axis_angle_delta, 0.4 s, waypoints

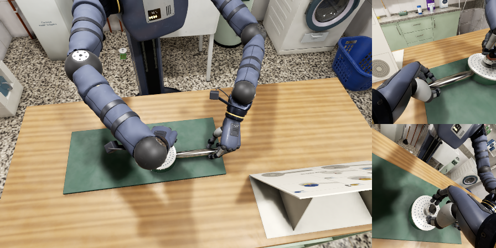R 590 -244 77, 0 2 -100, -81 58 1, 37, tips 15 21 124, 24 73 126, 6 73 125, -10 41 66, -21 40 60. L 653 -89 27, -18 -46 -87, -93 36 0, 11, tips 15 -30 124, 15 -66 125, 6 -45 63, -10 -43 56, -22 -41 51. Camera 921 -353 747, -47 29 -84, 50 87 2

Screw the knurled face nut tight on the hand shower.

right position: 0.1 -0.2 0.0; rotation: -0.84 -0.05 0.53 1.0; gripper: 3.7; thumb: 0.0 0.0 -0.1; index: 0.0 0.1 0.0; ring: 0.0 -0.1 -0.1; little: -0.1 0.0 0.0
left position: 0.0 0.0 0.0; rotation: 0.72 -0.36 0.59 0.2; gripper: 0.0; thumb: 0.2 -1.5 -0.5; index: 0.2 1.5 -0.5; middle: 0.0 0.1 0.1; ring: 0.0 0.0 0.0; little: 0.1 0.1 0.1
